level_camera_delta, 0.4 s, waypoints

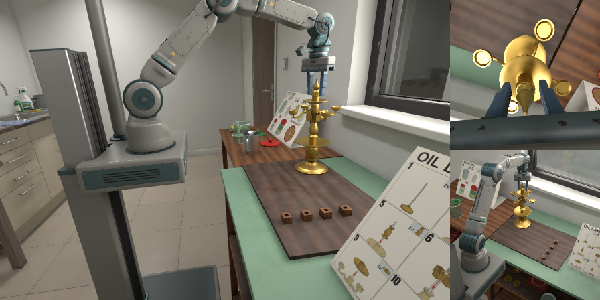R 337 97 897, 0 100 0, -54 0 84, 41. Base. Camera 422, -2 32 95, 100 6 0

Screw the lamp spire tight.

R500500500500392500500
